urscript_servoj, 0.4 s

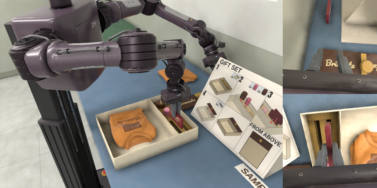R joints 96 2 -112 88 -69 6 50, 428 51 110, 0 0 -100, -79 -61 0, 10. L joints 90 61 -122 68 -24 34 -118, 616 393 105, 41 -49 -77, -78 -63 -1, 30. Torso joints 792. Base. Camera 537 -709 706, -26 80 -54, 96 25 -9
servoj([1.6705, 0.0283, -1.9461, 1.5429, -1.1976, 0.1075, 0.8647]) # right
rq_move(231) # right
servoj([1.5777, 1.0724, -2.1293, 1.1824, -0.4275, 0.5950, -2.0511]) # left
rq_move(186) # left
set_torso([0.792])
set_base([0.000, 0.000, 0.0000])

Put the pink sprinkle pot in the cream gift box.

servoj([1.6712, 0.0273, -1.9449, 1.5448, -1.1987, 0.1070, 0.8672]) # right
rq_move(237) # right
servoj([1.5355, 1.0048, -2.1110, 1.1073, -0.3904, 0.6092, -2.0380]) # left
